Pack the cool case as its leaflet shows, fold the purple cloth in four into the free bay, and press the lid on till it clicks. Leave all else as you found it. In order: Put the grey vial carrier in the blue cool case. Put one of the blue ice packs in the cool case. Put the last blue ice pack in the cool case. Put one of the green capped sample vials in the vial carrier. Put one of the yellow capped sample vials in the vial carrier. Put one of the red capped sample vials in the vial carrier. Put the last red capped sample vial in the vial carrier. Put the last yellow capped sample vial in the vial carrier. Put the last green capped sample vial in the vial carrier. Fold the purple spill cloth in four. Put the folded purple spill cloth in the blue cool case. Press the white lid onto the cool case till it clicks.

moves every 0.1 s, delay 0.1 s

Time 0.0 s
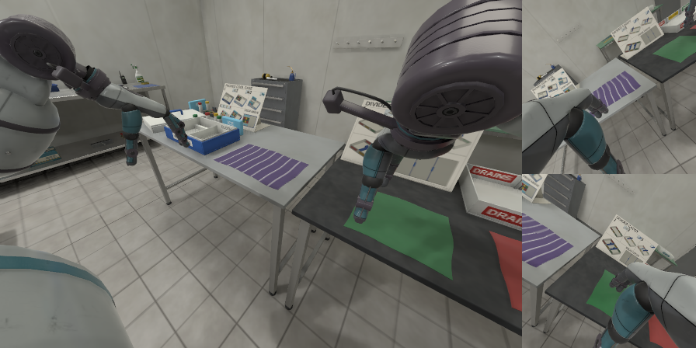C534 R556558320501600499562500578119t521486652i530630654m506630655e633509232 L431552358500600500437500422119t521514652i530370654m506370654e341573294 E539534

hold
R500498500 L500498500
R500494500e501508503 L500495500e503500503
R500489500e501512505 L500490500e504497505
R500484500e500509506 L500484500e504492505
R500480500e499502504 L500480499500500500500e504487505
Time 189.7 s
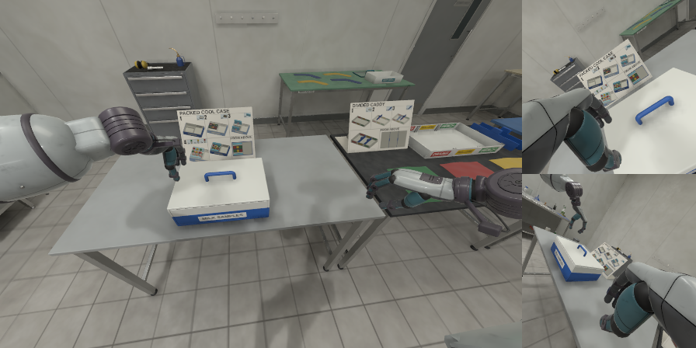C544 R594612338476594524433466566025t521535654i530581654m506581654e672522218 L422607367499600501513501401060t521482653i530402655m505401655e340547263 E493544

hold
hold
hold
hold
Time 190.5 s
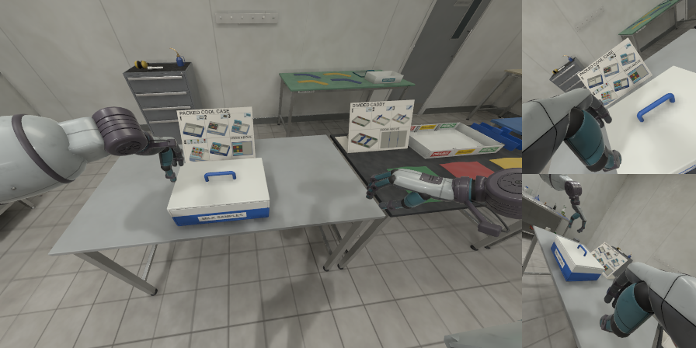C544 R594612338476594524433466566025t521535654i530581654m506581654e672522218 L421607366499600500513500401060t521482653i530402655m505401655e340547261 E493544

hold
hold
hold
hold
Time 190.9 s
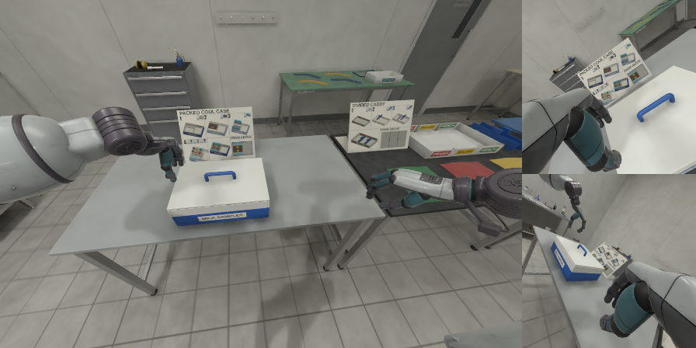C544 R594612338476594524433466566025t521535654i530581654m506581654e672522218 L421607366499600500513500401060t521482653i530402655m505401655e340547261 E493544

done
